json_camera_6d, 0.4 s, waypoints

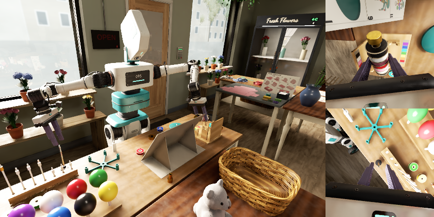R -558 172 938, 18 91 37, -6 38 -92, 40. L 298 76 1324, 32 88 35, -72 -1 69, 55. Base. Camera 733, 3 -92 -38
{"right": {"position": [-0.558, 0.172, 0.938], "rotation": [0.981, -0.148, -0.123, -0.057, 0.385, -0.921], "gripper": 0.040}, "left": {"position": [0.298, 0.076, 1.324], "rotation": [-0.610, 0.474, -0.635, -0.724, -0.008, 0.690], "gripper": 0.055}, "base": [0.000, 0.000, 0.000]}

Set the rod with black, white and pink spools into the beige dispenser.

{"right": {"position": [-0.558, 0.172, 0.939], "rotation": [0.981, -0.149, -0.123, -0.057, 0.385, -0.921], "gripper": 0.040}, "left": {"position": [0.364, 0.093, 1.347], "rotation": [-0.537, 0.707, -0.460, -0.660, -0.012, 0.751], "gripper": 0.047}, "base": [0.000, 0.000, 0.000]}
